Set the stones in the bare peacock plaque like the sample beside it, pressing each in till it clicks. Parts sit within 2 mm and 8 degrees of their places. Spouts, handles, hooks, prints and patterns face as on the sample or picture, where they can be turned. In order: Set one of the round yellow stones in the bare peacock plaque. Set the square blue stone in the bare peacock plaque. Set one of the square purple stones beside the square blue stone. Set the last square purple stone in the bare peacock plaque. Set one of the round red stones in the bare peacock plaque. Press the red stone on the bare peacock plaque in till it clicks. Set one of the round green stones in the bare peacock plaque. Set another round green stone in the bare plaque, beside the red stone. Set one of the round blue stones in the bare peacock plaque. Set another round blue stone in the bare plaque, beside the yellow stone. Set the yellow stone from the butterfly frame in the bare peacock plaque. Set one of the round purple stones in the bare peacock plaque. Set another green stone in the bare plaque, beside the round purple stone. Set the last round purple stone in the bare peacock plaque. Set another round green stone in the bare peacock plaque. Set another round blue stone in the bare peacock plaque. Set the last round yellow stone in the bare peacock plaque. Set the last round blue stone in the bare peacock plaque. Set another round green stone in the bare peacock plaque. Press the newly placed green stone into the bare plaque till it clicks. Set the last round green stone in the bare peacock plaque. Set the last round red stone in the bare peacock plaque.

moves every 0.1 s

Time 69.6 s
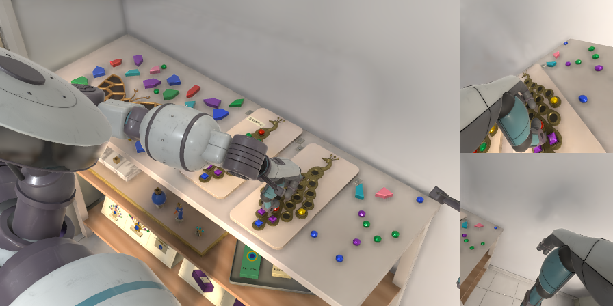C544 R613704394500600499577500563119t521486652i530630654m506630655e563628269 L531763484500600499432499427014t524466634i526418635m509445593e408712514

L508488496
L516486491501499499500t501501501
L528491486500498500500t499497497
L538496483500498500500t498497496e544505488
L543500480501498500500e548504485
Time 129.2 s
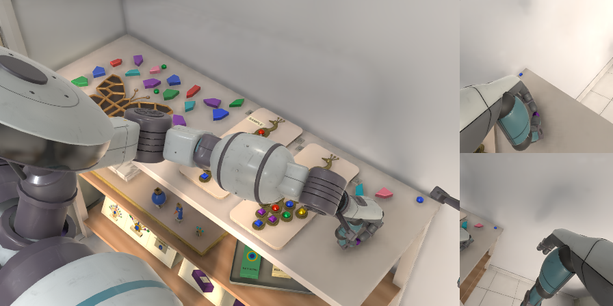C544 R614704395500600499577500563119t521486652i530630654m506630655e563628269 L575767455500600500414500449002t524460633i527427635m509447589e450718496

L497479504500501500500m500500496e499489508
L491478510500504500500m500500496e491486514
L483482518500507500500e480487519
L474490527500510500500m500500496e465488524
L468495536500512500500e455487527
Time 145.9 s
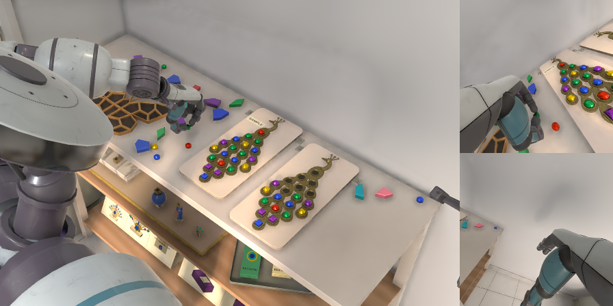C544 R613704395500600499577500563119t521486652i530630654m506630655e563628269 L471757550500600500432501427002t524461634i527429636m509446583e341674514

L538496471500508500500m500500496
L542500467500509500500
L544500465500510500500m500499498
L544500465500510500500e534518509
L543500466499510500500m500498499e536515509
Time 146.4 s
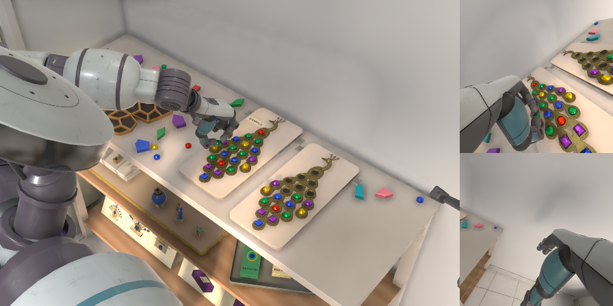C544 R614704395500600499577500563119t521486652i530630654m506630655e563628269 L494757531500600500420500440003t524461634i527429636m509445579e357684519

L543500466499510500500
L543500465500510500500
L544499465500510500500
L543500465500510499500e541515503
L543501466500510499500e542513502
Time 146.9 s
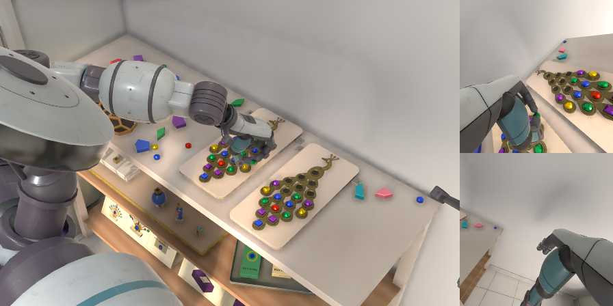C544 R614704395500600499577500563119t521486652i530630654m506630655e563628269 L517757512500600500410500456004t524461634i527429636m509444579e378693521

L543501466500510500500e544514500
L539504469500509500500e540513498
L533506473500508499500e534511497
L523506481500505499500
L514504489500503500500
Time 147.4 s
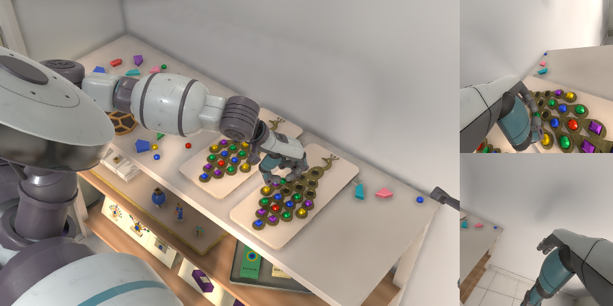C544 R614705395500600499577501563119t521486652i530630654m506630655e563628269 L535759498500600500405500469004t524461634i527429636m509444579e398700520

L506501496
hold
hold
L500500500
Lt500492497i501507496
L501501497t501490496i502509495
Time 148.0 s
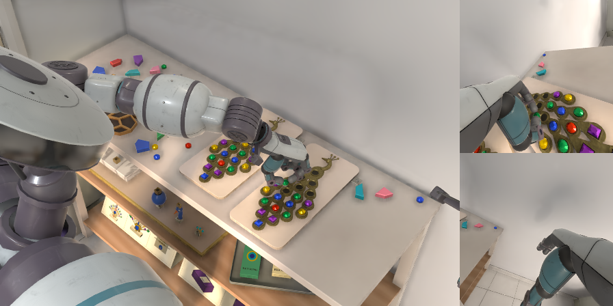C544 R614704395500600499577500563119t521486652i530630654m506630655e562628269 L536760497500600500405500470003t524460634i527429636m509444579e400700520

L502503494i502510495
L502505494t501489496
L502506496
L501506498t501489495
L500506499
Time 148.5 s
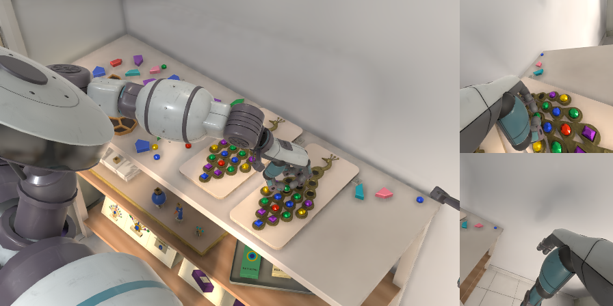C544 R614704395500600499577500563119t521486652i530630654m506630655e562628269 L537762495500600500405500470003t524460634i527429636m509444579e401702519

L500506500
L500506500
L500506499
L499508499
L499510500
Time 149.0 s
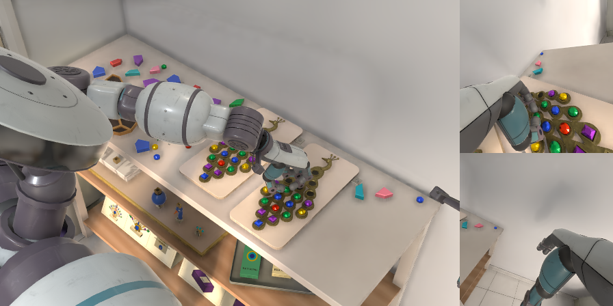C544 R613704394500600499577500563119t521486652i530630654m506630655e563628269 L537764495500600500405500470004t523461634i527429636m509444579e401703519

L499512500
L500512499
hold
L499512499
hold
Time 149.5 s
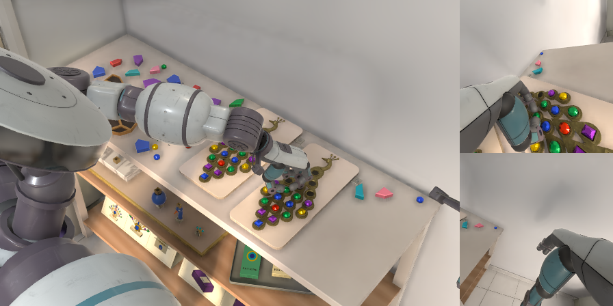C544 R613704394500600499577500563119t521486652i530630654m506630655e563628269 L537764495500600500405500469004t523461633i527429635m509444579e401704519

hold
L499508499t501494498i501505498
L499504499t501500500i500501500
L499496499t500501500i500499500
L498487500e498491504
